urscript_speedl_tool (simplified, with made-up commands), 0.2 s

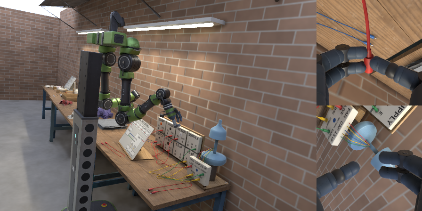R 197 388 1516, 64 66 40, 4 -55 83, 25, tips 0 -21 130, 12 20 131, -12 20 131. L -206 577 2311, 16 97 17, -94 10 33, 3, tips 0 9 127, 12 -10 131, -12 -11 131. Base. Camera 808, 2 19 98, 99 -13 0

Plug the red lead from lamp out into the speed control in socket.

right: speedl(in_tool([0.000, 0.000, 0.000, 0.00, 0.00, 0.00]), a=5)
right: rq_move(205)
right: set_thumb([0.000, 0.000, 0.000])
right: set_index([0.000, 0.000, 0.000])
right: set_middle([0.000, 0.000, 0.000])
left: speedl(in_tool([-0.001, -0.002, -0.002, 0.00, 0.01, 0.03]), a=5)
left: rq_move(255)
left: set_thumb([0.000, -0.006, -0.003])
left: set_index([0.000, 0.006, -0.002])
left: set_middle([0.000, 0.005, -0.003])
set_base([0.000, 0.000, 0.00])
